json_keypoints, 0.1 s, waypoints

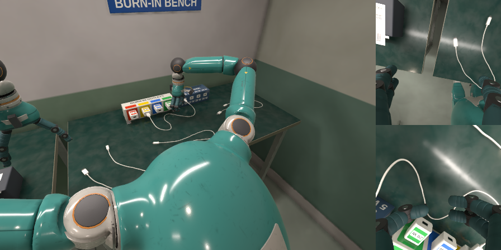R 510 -281 82, 1 -1 -100, -53 85 -1, 27, tips 0 -23 129, 12 22 131, -12 22 130. L 391 301 224, -1 0 -100, 0 -100 0, 126, tips 0 75 145, 12 -74 147, -12 -74 147. Base. Camera -158 182 600, 62 -49 -62, -61 -79 2
{"right": {"points": [507.8, -280.0, 202.3, 522.1, -300.9, 82.6, 497.0, -260.7, 82.0], "thumb": [0.0, -22.6, 129.1], "index": [11.5, 21.8, 130.8], "middle": [-11.5, 22.1, 130.3]}, "left": {"points": [392.1, 301.0, 344.0, 391.5, 227.8, 224.2, 391.1, 373.9, 223.9], "thumb": [0.0, 75.1, 145.4], "index": [11.5, -74.0, 146.6], "middle": [-11.5, -74.0, 146.6]}, "base": [0.0, 0.0, 0.000]}

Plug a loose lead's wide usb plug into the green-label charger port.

{"right": {"points": [448.4, -453.4, 187.3, 473.2, -459.6, 67.7, 426.9, -450.3, 67.0], "thumb": [0.0, -22.8, 129.2], "index": [11.5, 21.4, 130.7], "middle": [-11.5, 21.9, 130.2]}, "left": {"points": [390.8, 301.4, 344.3, 390.9, 228.3, 224.3, 390.7, 374.4, 224.3]}, "base": [0.2, 0.3, 0.000]}
